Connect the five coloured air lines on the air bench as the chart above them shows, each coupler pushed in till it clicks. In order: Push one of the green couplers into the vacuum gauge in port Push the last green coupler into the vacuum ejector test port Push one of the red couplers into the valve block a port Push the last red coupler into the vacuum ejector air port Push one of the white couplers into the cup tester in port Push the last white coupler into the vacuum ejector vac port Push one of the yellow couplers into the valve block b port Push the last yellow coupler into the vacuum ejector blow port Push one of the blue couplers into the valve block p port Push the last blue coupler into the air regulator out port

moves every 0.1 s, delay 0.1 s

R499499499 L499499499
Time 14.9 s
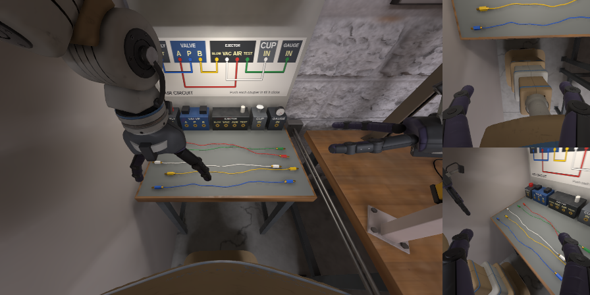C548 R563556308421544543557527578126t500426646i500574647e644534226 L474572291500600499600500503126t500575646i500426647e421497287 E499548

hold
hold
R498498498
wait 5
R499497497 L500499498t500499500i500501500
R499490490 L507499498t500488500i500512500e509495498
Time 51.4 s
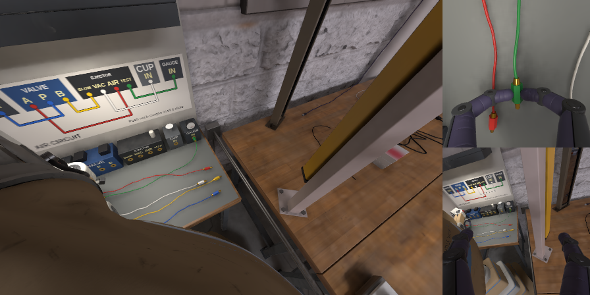C551 R584533253451544575587527542126t500426646i500574647e612529146 L367664307497600501541502409009t500514630i500488630e421610269 E527551

L518479512506514509500t500494497i500508496
L521481513506516508500i500509495
L523484515505517508500e510501483
L524486517504517507500t500493496i500511494e507500485
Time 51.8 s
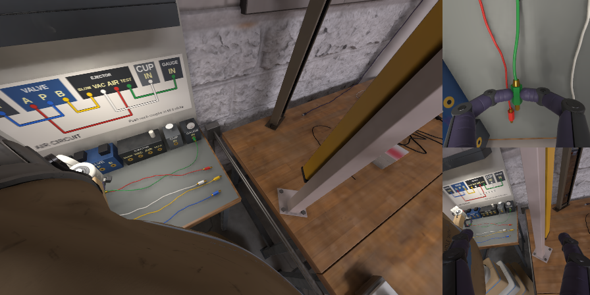C551 R584534253451544575587527542126t500426646i500574647e612529146 L374656312486598510522513403008t500513630i500488630e426611261 E527551

L525488518504517506500e507500488
L526490518504518505500t500492495i500513493
L527491519503518504500
L528492520502519503500t500491495i500514492
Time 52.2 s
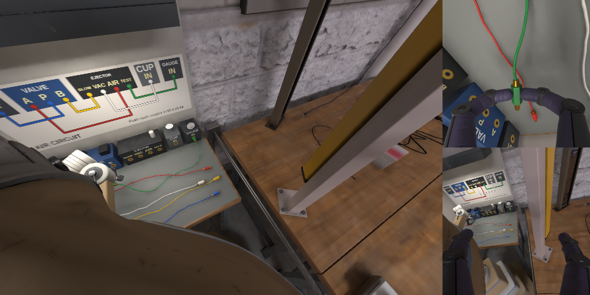C551 R584534253451544575587527542126t500426646i500574647e612529146 L384651319480596520496519402008t500513630i500488630e429611255 E527551

L529494520502519503500t500490494i500515491
L529497520501519502500
L529499519500518501500t500489494i500516490
L529500520499519501500t500489493i500517489
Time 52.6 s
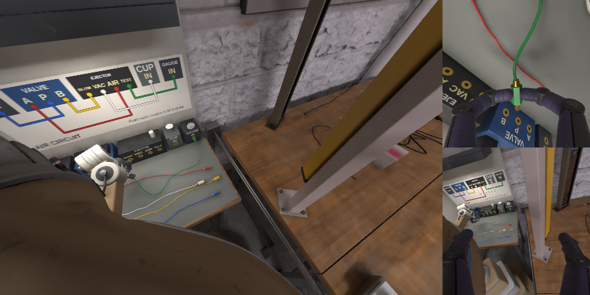C551 R584534253451544575587527542126t500426646i500574647e612529146 L396649328482595527468520407008t500513630i500488631e430611254 E527551

L529501520499519501500
L528503520498519500500t500488492i500519488
L527505521496519500500
L526507522495518500500t500487492i500520487
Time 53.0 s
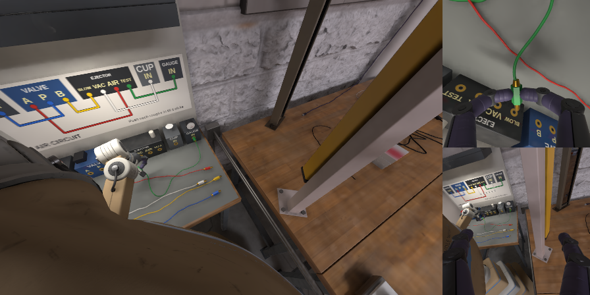C551 R584534253451544575587527542126t500426646i500574647e612529146 L409650337487595529444517419008t500513630i500488631e431612258 E527551

L525508523494518500500
L522509523493517499500t500486491i500521485
L518510524491516499500
L514511525490516499500t500485490i500522484
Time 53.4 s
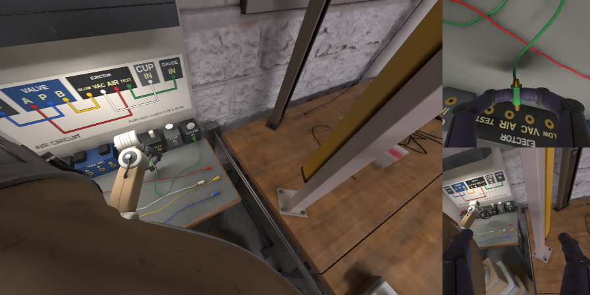C551 R584534253451544575587527542126t500426646i500574647e612529146 L419654346494597522425510435008t500513630i500488631e432612269 E527551

L508511524489514499500
L503510522489512498500t500485489i500524483
L499507518490509498500
L496505514493506499500t500484488i500525481
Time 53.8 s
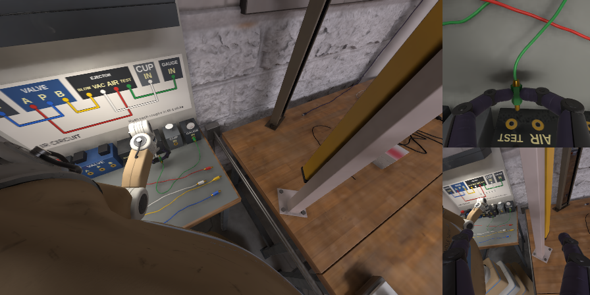C551 R584534253451544575587527542126t500426646i500574647e612529146 L424659356498600507413502450008t500513630i500488631e434609286 E527551

L495502510496503500500
hold
L499499500
hold
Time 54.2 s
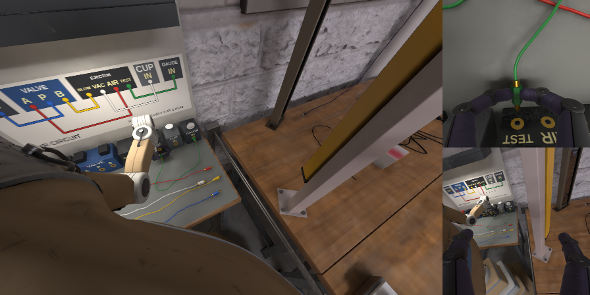C551 R584534253451544575587527542126t500426646i500574647e612529146 L423661360500600500410499455007t500513630i500488631e433605294 E527551

hold
L497499507
L494500514
L493499515
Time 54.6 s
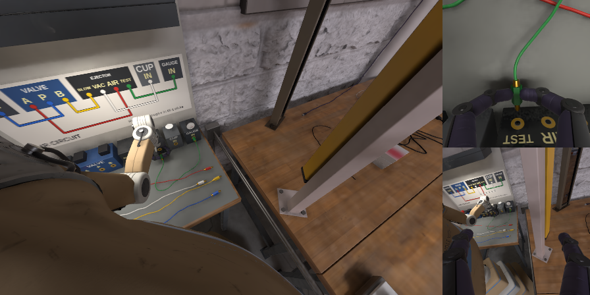C551 R584534253451544575587527542126t500426646i500574647e612529146 L422661361499600500411499455007t500513630i500488631e433605295 E527551

L493499511
L494498508
L495498508
L495499508
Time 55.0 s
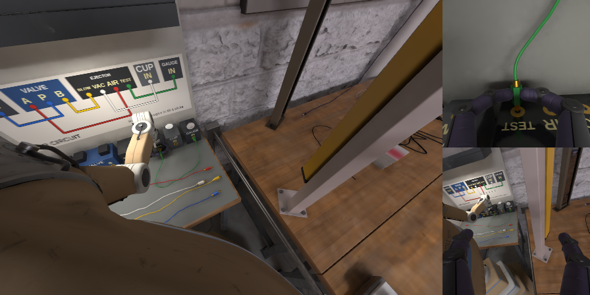C551 R584534253451544575587527542126t500426646i500574647e612529146 L420661366500600500411500455007t500513630i500488631e433602300 E527551

L495499509
L494499510
L494498511
L494498510
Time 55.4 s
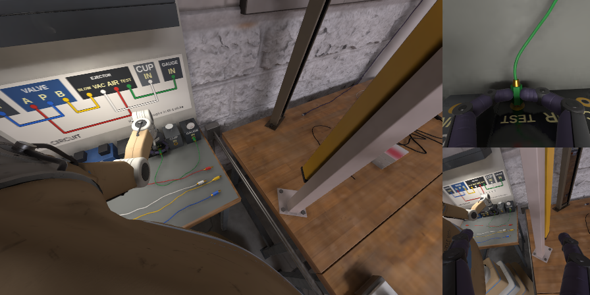C551 R584534253451544575587527542126t500426646i500574647e612529146 L418661370500600499410499455007t500513630i500488631e432600304 E527551

L496499506
L498499502
L500499499
L500499498
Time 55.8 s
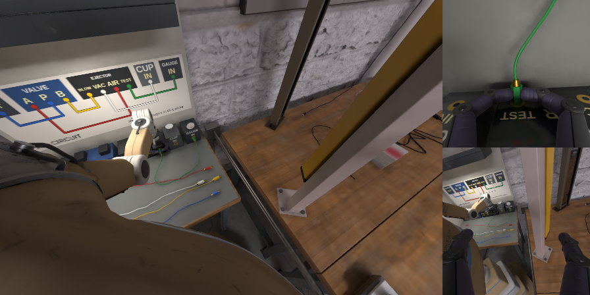C551 R584534254451544575587527542126t500426646i500574647e612529147 L418661371499600500411499455007t500513630i500489631e432599305 E527551

hold
hold
hold
L500499498
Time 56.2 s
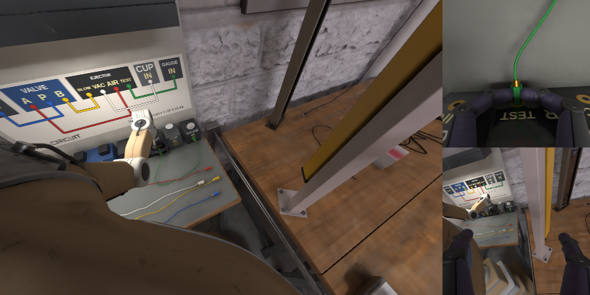C551 R584534253451544575587527542126t500426646i500574647e612529146 L418661370499600500411500455007t500513630i500488631e432600303 E527551

L500499497
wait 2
L501499497
hold
Lt500487491i500520486
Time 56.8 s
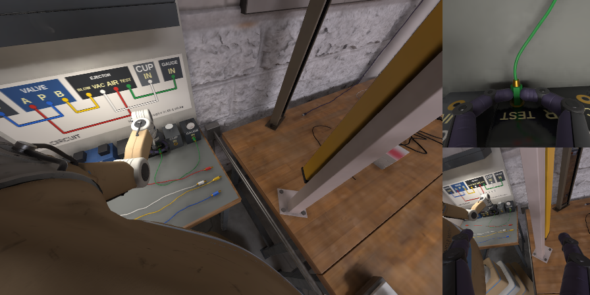C551 R584534253451544575587527542126t500426646i500574647e612529145 L418661369499600500411500455007t500513630i500488631e432600303 E527551

L500499498t500495497i500508496
L500499499t500501500i500499500
L500499499501500500500t500503500i500497500
L499498499t500505500i500496500
L498492495
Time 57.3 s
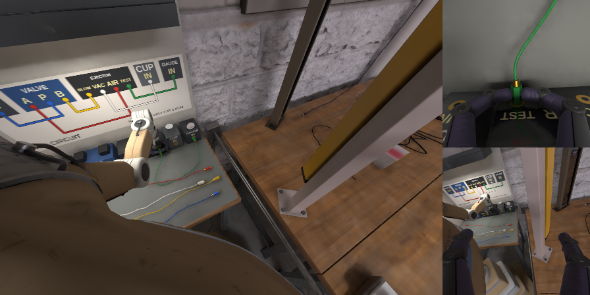C551 R584534253451544575587527542126t500426646i500574647e612529146 L418661370499600501411500455011t500515630i500487631e432600303 E527551

L496484491502498500500t500502500
L492482486507495501500i500499500
L489483482513492503500t500499500
L488486479515491504500
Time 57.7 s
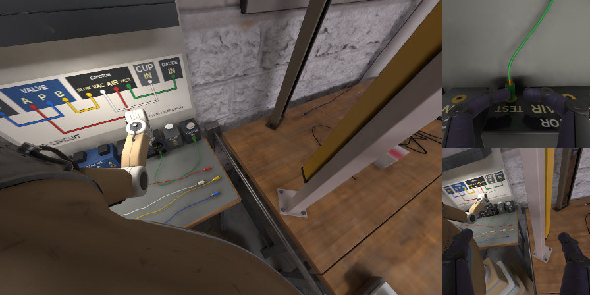C551 R584534253451544575587527542126t500426646i500574647e612529145 L416655366498600508413502451017t500518630i500484631e432603297 E527551

L486488477516490504500
L485490477516489503500
L484491477516489503500
L483491477515488503500
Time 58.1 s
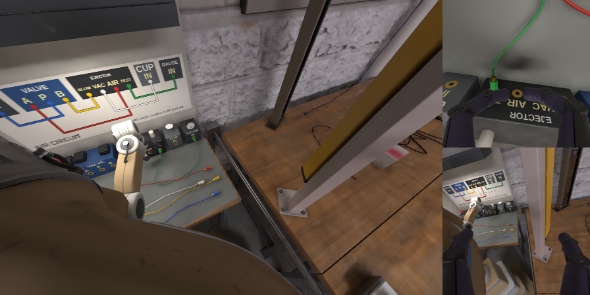C551 R584534253451544575587527542126t500426646i500574647e612529146 L411650357490595529420510440016t500517630i500484631e432610279 E527551

L480492475515487503500
L476492472512486503500
L473492469510484502500
L468493466507482500500
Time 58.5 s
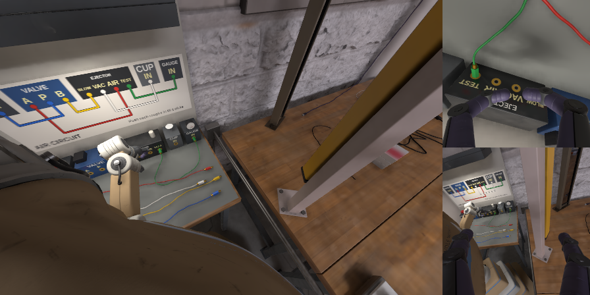C551 R584534253451544575587527542126t500426646i500574647e612529146 L402646347480587544432520429016t500517630i500484631e439612264 E527551

L466495467504481499500
L463496468502480498500
L462498469500480498500
L461500471500481498500
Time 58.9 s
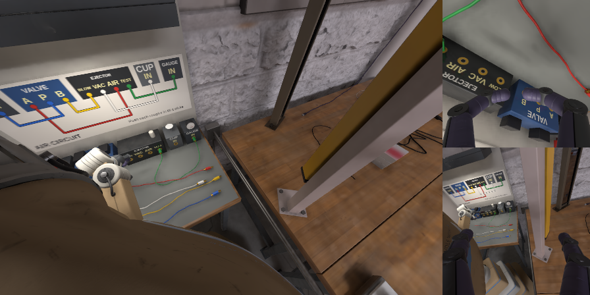C551 R584534253451544575587527542126t500426646i500574647e612529146 L388644333470585542454526415016t500517630i500484631e447612260 E527551

L459502473500481499500
L459505475500481498500
L457506477499480497500
L459507481497482494500
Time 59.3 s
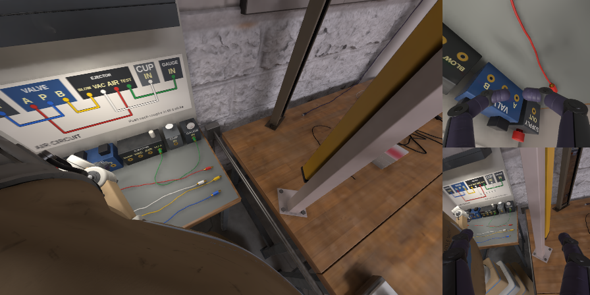C551 R584534253451544575587527542126t500426646i500574647e612529146 L372646322462586533479527406016t500517630i500484631e445612262 E527551

L460508483496483492500
L463509485495485490500
L465509487495485489500
L467509489496486489500
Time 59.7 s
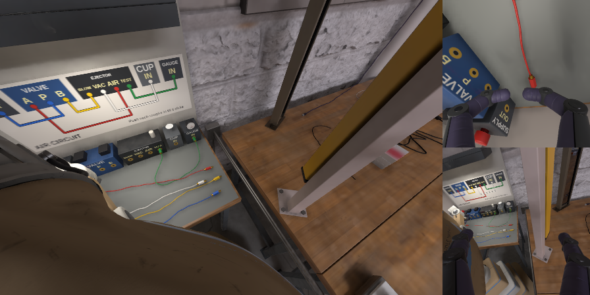C551 R584534253451544575587527542126t500426646i500574647e612529146 L356649315467592520505523403016t500517630i500484631e431612267 E527551

L472510491497488490500
L478509494498491492500
L484507496498494495500
L491503497499497497500
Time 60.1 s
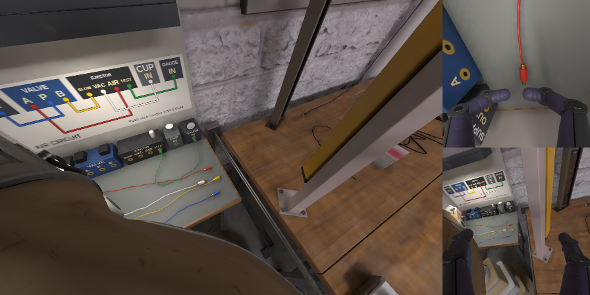C551 R584534253451544575587527542126t500426646i500574647e612529146 L346654311477597512523517404016t500517630i500484631e418608275 E527551

hold
hold
hold
hold
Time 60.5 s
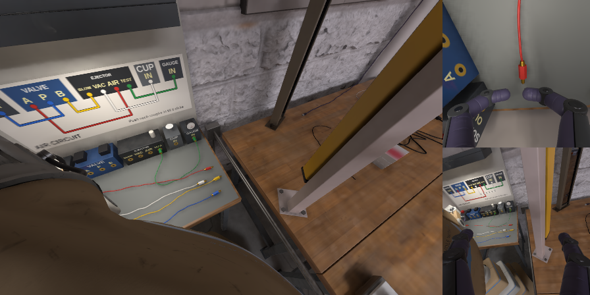C551 R584534253451544575587527542126t500426646i500574647e612529146 L344655311479597511525516405016t500517630i500484631e416607277 E527551

L503506499498500496500t500503500i500496500
L505513499496499492500
L505519500494499489500t500503500
L503520500494499488500e481488516
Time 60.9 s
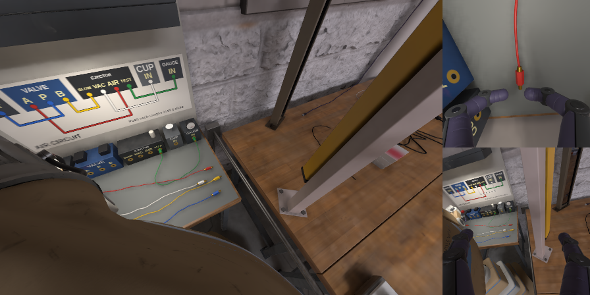C551 R584534253451544575587527542126t500426646i500574647e612529146 L346659310486599507527510404021t500519630i500481631e414606278 E527551

L502519500495499490500
L501516500496499493500
L500513500
L500509499
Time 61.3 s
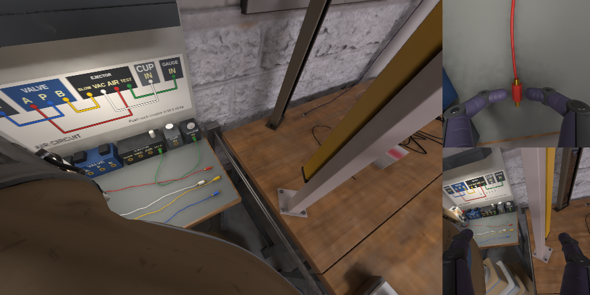C551 R584533253451544575587527542126t500426646i500574647e613529146 L347667310499600500529500404023t500520630i500480631e408602283 E527551

L500505499500500500500
hold
L500499500
hold
Lt500493500i500505500
hold
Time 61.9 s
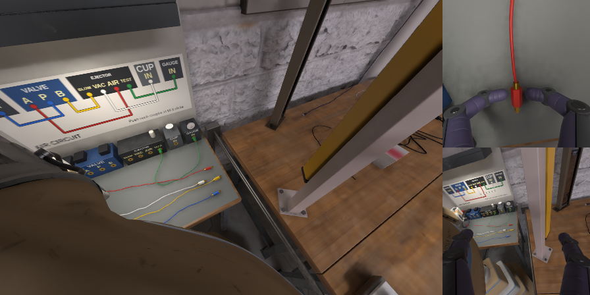C551 R584534253451544575587527542126t500426646i500574647e612529146 L347669310500600500529500404023t500520630i500480631e407601285 E527551

Li500505500
Lt500497500i500505500
Li500505500
Lt500499498i500506497
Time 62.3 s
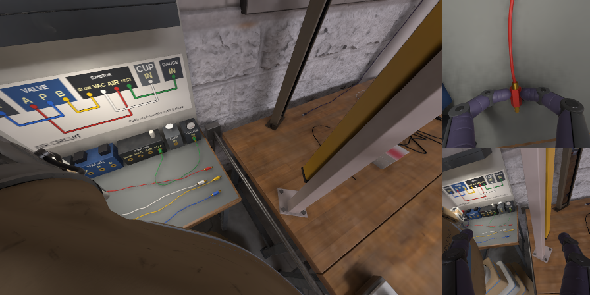C551 R584534253451544575587527542126t500426646i500574647e612529146 L347669310500600500529500404011t500513631i500486632e407601285 E527551

L500498499
L500493499t500497498i500507497
L500488500i500504498
L501488500501504502500t500496498i500505498
L501489500501508504500t500495498i500506497
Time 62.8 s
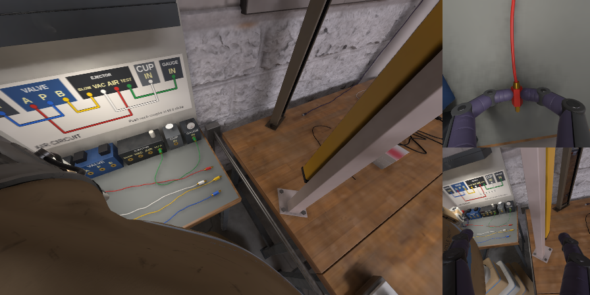C551 R584534253451544575587527542126t500426646i500574647e612529146 L347667310499600500529500404009t500514630i500488630e407601284 E527551

L501489500502512506500t500495497i500507496
L501489500502515507500t500494497i500508496
L502490500502517508500
L501490501501518508500t500493496i500510495
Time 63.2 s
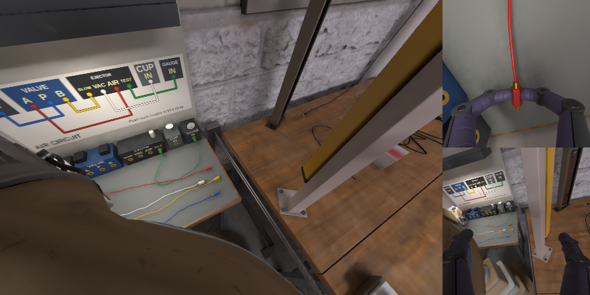C551 R584534253451544575587527542126t500426646i500574647e612529146 L347663311492600503513504401008t500513630i500488630e411604280 E527551

L501489501501518507500
L501489502500518505500t500493496i500512494
L502490503499518505500t500492495i500513493
L502491504499518504500
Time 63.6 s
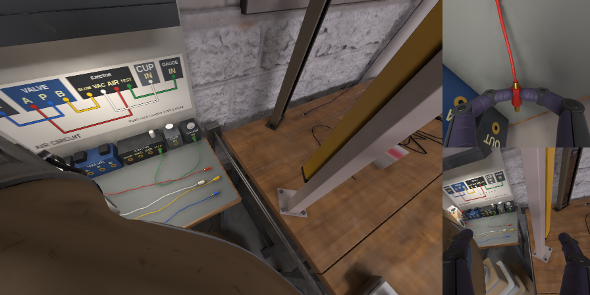C551 R584534253451544575587527542126t500426646i500574647e612529146 L347658311483598507487505401008t500513630i500488631e416607276 E527551

L503492505498518503500t500491495i500514492
L504492506498519502500t500490494i500515491
L506496507497519502500
L507500507496518501500i500517490
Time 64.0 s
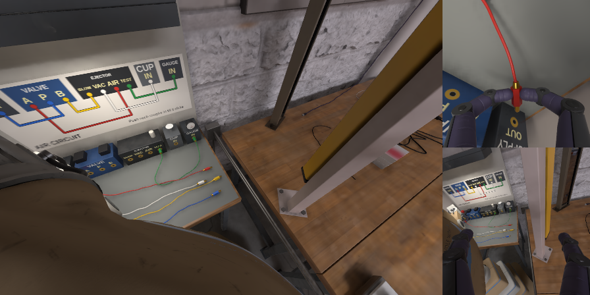C551 R584534253451544575587527542126t500426646i500574647e612529146 L348655314480598509461501408008t500513630i500488631e417608275 E527551

L506503506494518500500t500489493i500517489
L505505505494518500500
L503506505493517500500t500488492i500519488
L501506506492517500500
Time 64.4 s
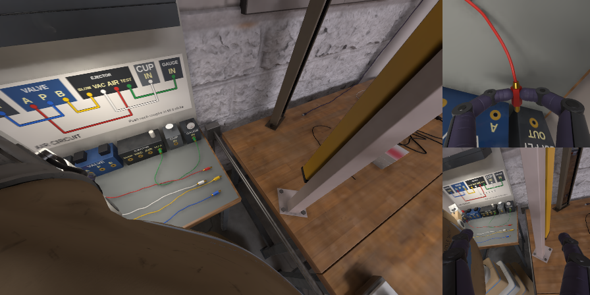C551 R584534253451544575587527542126t500426646i500574647e612529146 L351656316481598507438493422008t500513630i500488631e417608275 E527551

L499505508491517500500t500487492i500520487
L498504508491516499500
L498503508491515499500t500486491i500521486
L498502507492513499500t500486490i500522484
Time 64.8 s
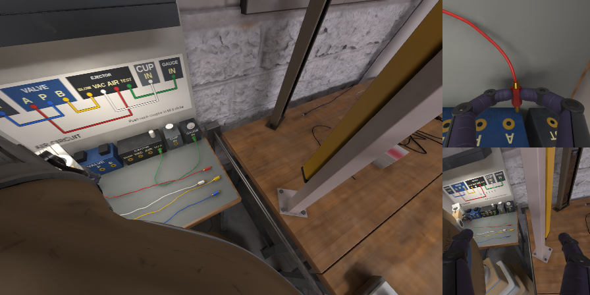C551 R584534253451544575587527542126t500426646i500574647e612529146 L351659319482598498421485440008t500512630i500488631e412606276 E527551

L497502507494510500500
L497502506496506500500t500485489i500523483
L498500504
L499499501500501500500t500484489i500525482
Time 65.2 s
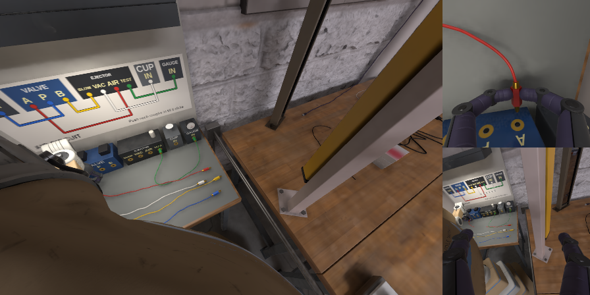C551 R584534253451544575587527542126t500426646i500574647e612529146 L350661322482598491413480455008t500512630i500488631e408603279 E527551

hold
Lt500483488i500526481
hold
hold
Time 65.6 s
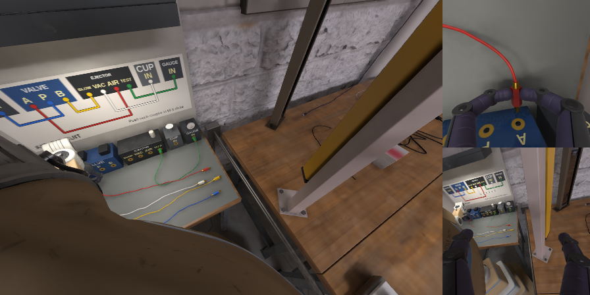C551 R584534253451544575587527542126t500426646i500574647e612529146 L350661323482598491413480455007t500512630i500488631e407603279 E527551

L497499506
L494498511
L493498513
L494499511
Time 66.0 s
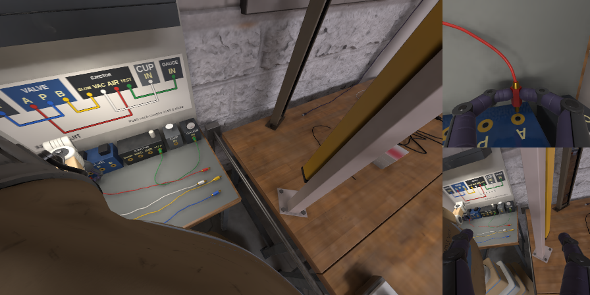C551 R584534253451544575587527542126t500426646i500574647e612529146 L348661326482598491413480455007t500512630i500488631e406602282 E527551

L496499509
L496498508
L496498507
L495498509
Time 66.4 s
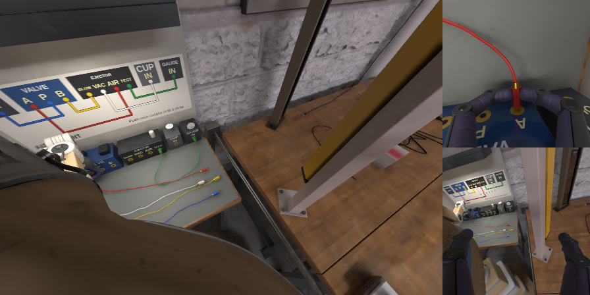C551 R584534253451544575587527542126t500426646i500574647e612529146 L346661329482598491413480455007t500512630i500488631e404599286 E527551

L495499511
L494498512
L495498510
hold
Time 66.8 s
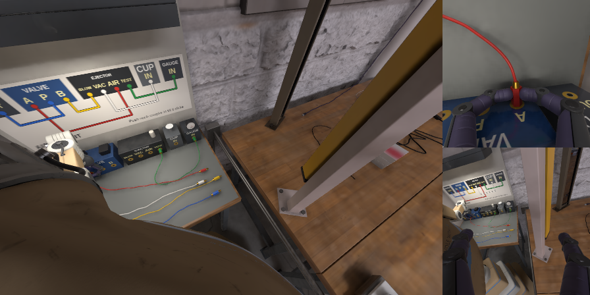C551 R584534253451543575587527542126t500426646i500574647e612529147 L345661332483598491413480455007t500512630i500488631e401596290 E527551

L499499503
L500499499
L501499498
hold
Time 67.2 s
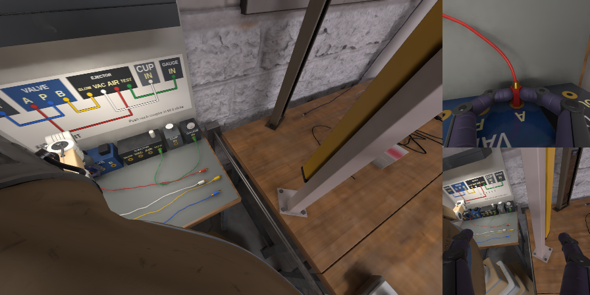C551 R584534253451544575587527542126t500426646i500574647e613529146 L345661332482598492413480455007t500512630i500488631e402597288 E527551

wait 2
Lt500491494i500515491
L501499500t500501500i500501500
Lt500502500i500498500
L501498500t500504500i500495500
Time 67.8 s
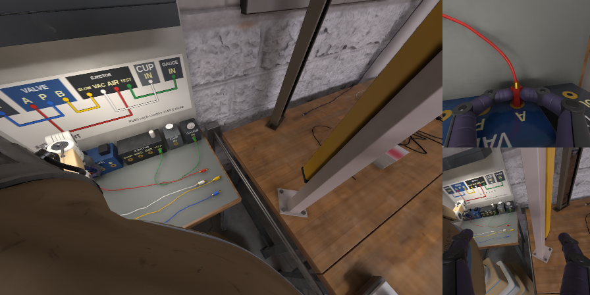C551 R584534253451544575587527542126t500426646i500574647e612529146 L345661332482598491413480455008t500513630i500488631e402597288 E527551

L506492499t500504500
L513485499500502501500
L523480499499507505500t500501500
L532480500497512509500
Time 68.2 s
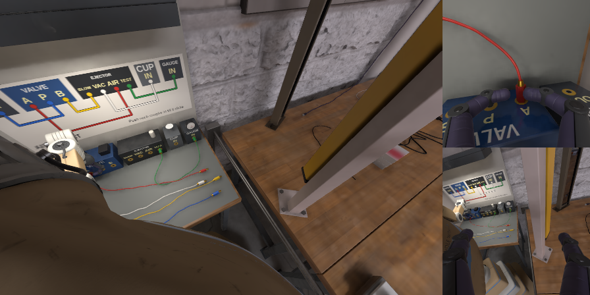C551 R584533253451544575587527542126t500426646i500574647e613529146 L349657331480598492412479457017t500518630i500484631e404599286 E527551

L538482501497515511500t500499500
L540485501497515511500
L540488502497515511500
L541490502497516511500e488497477
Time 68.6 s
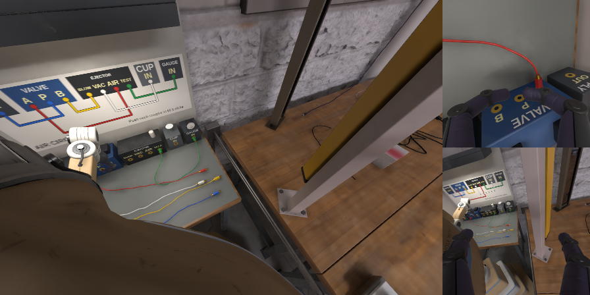C551 R584534253451544575587527542126t500426646i500574647e612529146 L364650332463593493410463477016t500517630i500484631e408604275 E527551

L542491502497516510500
L543492501497516508500
L545492502498517503500
L547492503497519498500
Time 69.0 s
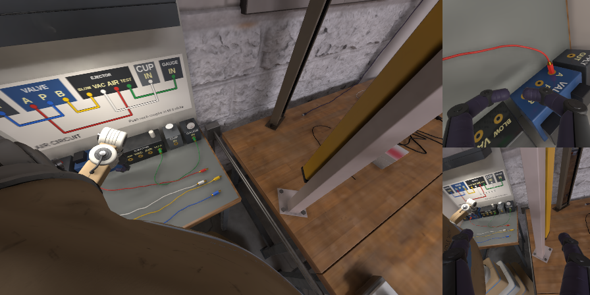C551 R584534253451544575587527542126t500426646i500574647e612529146 L381646334450586500414450499016t500517630i500484631e402602267 E527551

L548493504497519495500
L547494504497519494500
L546496504497518494500
L545497505497518494500
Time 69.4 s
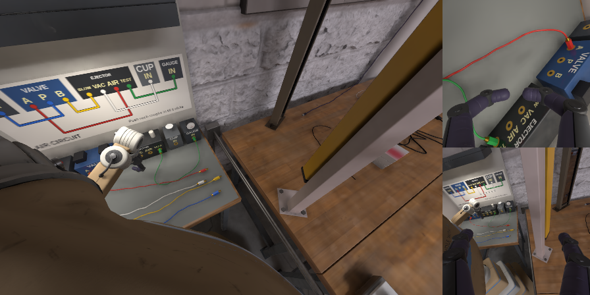C551 R584534253451544575587527542126t500426646i500574647e612529146 L401644336456589510414455524016t500517630i500484631e406604267 E527551

L544498505497518494500
L544499505497519494500
L544500505497519495500
L543501505498519495500
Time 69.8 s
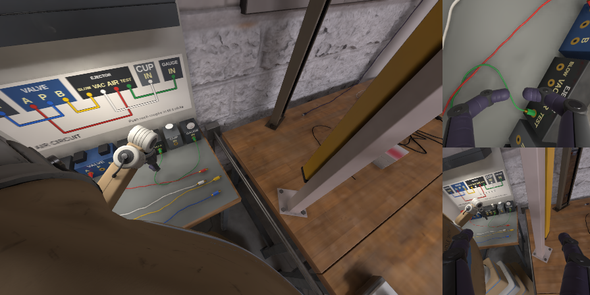C551 R584534253451544575587527542126t500426646i500574647e612529146 L420643338466593516421463548016t500517630i500484631e413607269 E527551

L543502506499519495500
L542503506499519496500
L542504506500519496500
L542505506500519495500
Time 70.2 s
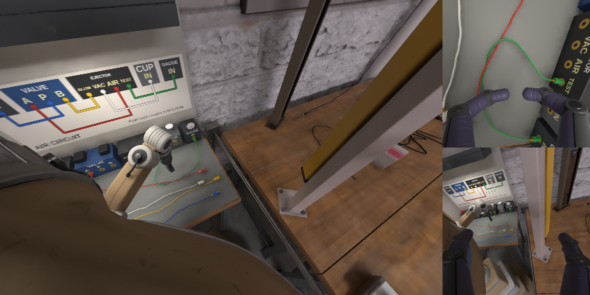C551 R584534253451544575587527542126t500426646i500574647e612529146 L439645341476595522435468569016t500517630i500484631e421610271 E527551

L542506506500518494500
L541507506500518493500
L539508507499518493500
L538510507499518492500
